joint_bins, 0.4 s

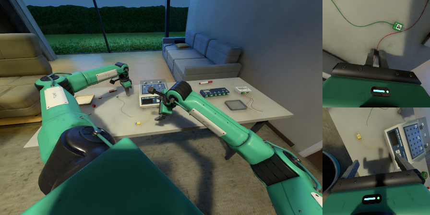R joints 72 -17 -73 88 -119 74 -36, 417 361 123, 6 61 -79, 71 53 47, 110. L joints 43 88 -49 78 -90 84 -21, 457 738 15, -1 0 -100, 18 98 0, 15. Torso joints 518. Camera 116 61 515, 54 50 -67, 68 -74 0

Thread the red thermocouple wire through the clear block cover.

128 128 128 127 128 128 128 255 127 127 128 126 128 127 127 35 128
